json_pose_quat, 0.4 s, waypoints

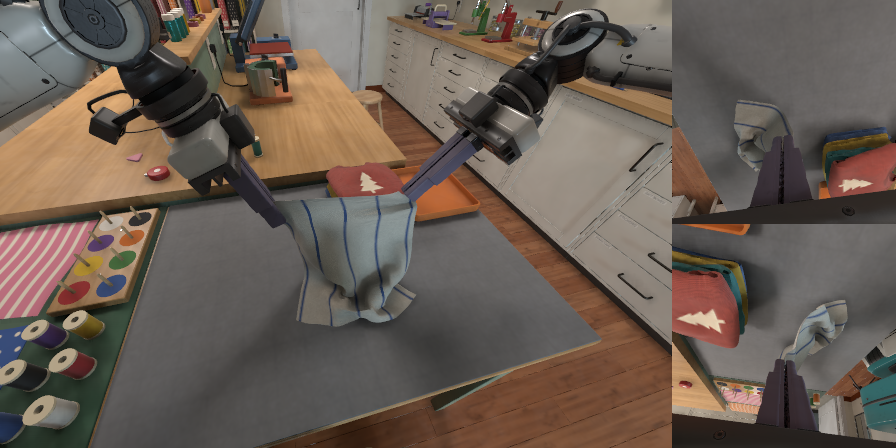R 486 -130 996, -17 65 -74, -97 -26 0, 2. L 429 94 991, 8 -33 -94, 97 25 0, 2. Base. Head 0 46. Camera 151 0 1259, 70 0 -72, 0 -100 0
{"right": {"position": [0.486, -0.130, 0.996], "rotation": [0.219, -0.739, 0.569, 0.286], "gripper": 0.002}, "left": {"position": [0.429, 0.094, 0.991], "rotation": [0.138, 0.603, 0.778, -0.108], "gripper": 0.002}, "base": [0.000, 0.000, 0.000], "head": [-0.001, 0.798]}

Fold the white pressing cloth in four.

{"right": {"position": [0.505, -0.125, 0.984], "rotation": [0.219, -0.739, 0.570, 0.284], "gripper": 0.000}, "left": {"position": [0.448, 0.099, 0.978], "rotation": [0.139, 0.603, 0.778, -0.108], "gripper": 0.001}, "head": [-0.001, 0.800]}
